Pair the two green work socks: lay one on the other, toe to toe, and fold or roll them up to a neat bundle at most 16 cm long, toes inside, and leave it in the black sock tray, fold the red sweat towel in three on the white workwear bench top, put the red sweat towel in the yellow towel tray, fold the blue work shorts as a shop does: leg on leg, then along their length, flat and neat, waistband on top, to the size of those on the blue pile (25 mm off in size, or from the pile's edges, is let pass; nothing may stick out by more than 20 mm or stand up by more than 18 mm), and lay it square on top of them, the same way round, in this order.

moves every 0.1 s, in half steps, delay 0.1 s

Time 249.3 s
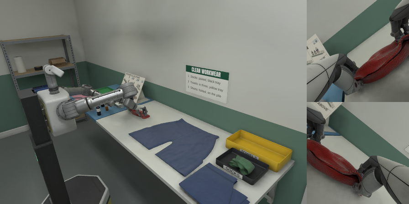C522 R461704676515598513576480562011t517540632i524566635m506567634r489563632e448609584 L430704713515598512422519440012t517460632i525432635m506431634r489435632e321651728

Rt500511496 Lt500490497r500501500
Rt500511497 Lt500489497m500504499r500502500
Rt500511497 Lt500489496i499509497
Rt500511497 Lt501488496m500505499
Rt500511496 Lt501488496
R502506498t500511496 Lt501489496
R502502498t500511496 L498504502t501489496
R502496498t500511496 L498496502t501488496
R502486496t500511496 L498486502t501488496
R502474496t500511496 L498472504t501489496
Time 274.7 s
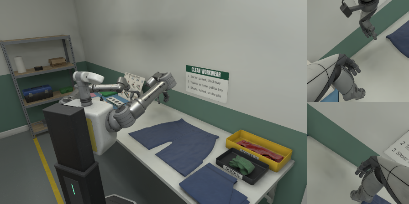C522 R509667666500600502586499551048t513519634i525583635m507583635r488584631e515592572 L448668673500600501414501450048t513481634i525417635m507417635r489416632e336625654

R526508472500538500500 L492506437498538500500
R526508472500538500500 L492506437498536500500
R524506471500536500500 L494508439498536500500
R524506471500536500500 L496508440500536500500
R524508471502536500500 L496508438500538500500
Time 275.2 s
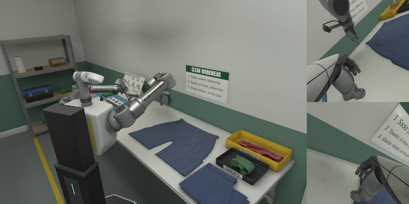C522 R515670659500600503598500520048t513519634i525583635m507583635r488584631e515593573 L447670657501600500402501480048t513481634i525417635m507417635r489416632e333626654

R526510474502538500500 L494508437498538502500
R526510474500538500500 L494510439498536502500e504496502
R526512476500536500500 L496512440498536500500
R526516476500536500500 L496514440498536498500
R526518478500538498500 L496516440498538498500
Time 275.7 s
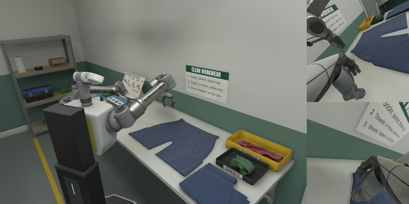C522 R522673653501600504599500487048t513519634i525583635m507583635r488584631e515596573 L446673642501600500401501513048t513481634i525417635m507417635r489416632e333626654

R528518478500538496500 L496518442500538500500
R529518480500536496500 L496520442498538500500
R531522480500536498500 L496522440498536498500
R531524482502536496500 L496524440498536498500
R529526482502538496500m500501500 L498526442498538498500i500499500m500499500
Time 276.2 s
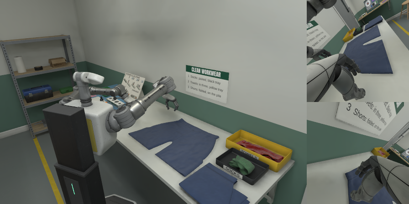C522 R530678648504600504589498455048t513519634i525583635m507583635r488584631e514602576 L445678627502600499411502545048t513481634i525417635m507417635r489416632e336630654

R529526482500538496500 L498526442498538500500
R531526484500536496500 L498528442498536500500
R531528484500536496500 L496528442498536498500
R531528484500536496500 L498530444498536498500
R527528486500534496500 L497526448498534498500e532518498
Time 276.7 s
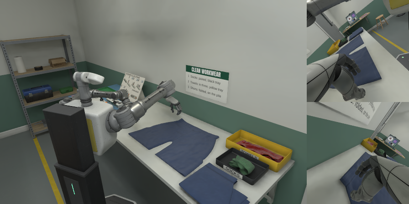C522 R538686644508600503569496428049t513519634i525583635m507584635r488584631e513612580 L444686612503600497430504572049t513481634i525416635m507416635r489416632e343636654

R523524489500528496500 L499524456498530498500
R517516491502520496500 L498516468498522500500
R510508493500512496500 L497510480500512500500
R504502496500506498500 L499502488500506500500
hold
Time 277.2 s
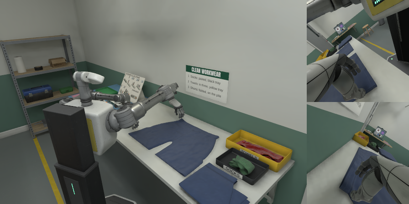C522 R544691643512599501554494416049t513519634i525583635m507584635r488584631e511618583 L444691604503600496446505584049t513481634i525416635m507416635r489416632e348639653

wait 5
R496496498
hold
hold
hold
R498506498 L498508500
R498514498 L498516500
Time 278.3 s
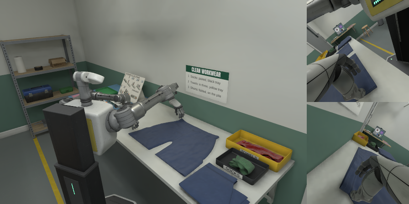C522 R544691643512599501554495416049t513519634i525583635m507584635r488584631e510618583 L444691603503600495447505584049t513481634i525416635m507416635r489416632e348639653

R498526498498500500500 L498528502498500498500
R498532498 L498534502
R498536500498500500500 L496538502498498498500
R498534500498500500500 L496536500
R498528498 L498530500
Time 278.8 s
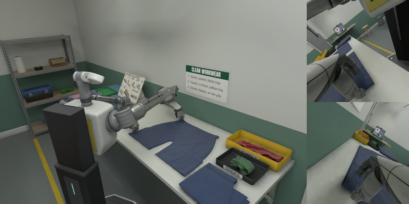C522 R544699643511599499554493416049t513519634i525583635m507584635r488584631e508625585 L444699604504600494446507584049t513481634i525416635m507416635r489416632e347645652

R498520498498500500500 L498522500
R498510496 L498510500498500498500
L498502498
L500498498500500500500
hold
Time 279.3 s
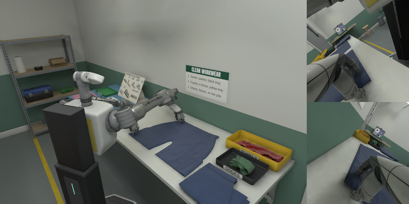C522 R544703643511599498554492416049t513519634i525583635m507584635r488584631e506627586 L444703604505600493446508584049t513481634i525416635m507416635r489416632e346648652

hold
R498502498 L498504498
R498506498 L498510498
R498508496 L498510498
R498506496 L500508498
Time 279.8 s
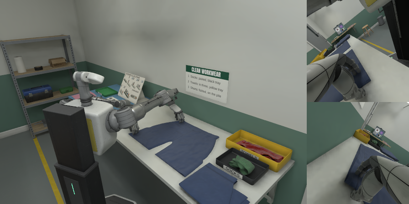C522 R544704643511599498553492416049t513519634i525583635m507584635r488584631e506628586 L444704604504600493446508584049t513481634i525416635m507416635r489416632e347649651

R498504496 Lt500501500
L498506498
R498504498t500499500
R498506498
hold
Rt500499500
hold
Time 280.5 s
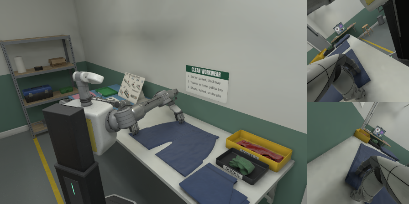C522 R544704643511599499553493416049t513519634i525583635m507584635r488584631e506629586 L444705604504600494446507584049t513481634i525416635m507416635r489416632e347649651

R500504496
Rt500498500
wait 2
Rt500501500r500497500 Lt500499500i500501500r500502500
R500504496t500506500i500497500m500498500r500494500 L500504496t500494500i500503500m500502500
R500504494t501511499i500494499m500497499 L500504494t501489498i499506499m500503499r500503500
R503504492498500498500t501517498i499491499m500495499 L502504494t501483497i499509499m500505499
R503504490t501513498m500495499r500497500 L503504492t501487498m500505499r500505500
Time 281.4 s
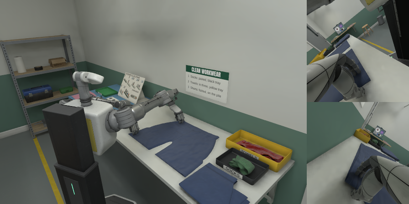C522 R544705643511599499554493416036t515527633i525577635m507581635r488578631e506629586 L444705604504600494446507584035t515472633i524422635m507419635r489419632e347649651

Rt500512497i499493499m500494499r500496500 L502502494498500498500t500489498i500507499m500505499r500506500
R501502492t500509498i500493499m500494500r500495500 L500500494t499495500m500505500r500507500
R500502494498500498500t500507499i500494499m500495500r500496500 L500500496t500493499i500506499m500505500r500505500
R500502494t499505499i500495499m500495500r500496500 L500502494498500500500t499494499i500505500m500505500r500504500
R500504494t499505499i500495499m500495499r500496500 L500504496t500493498i500505499m500505499r500504500
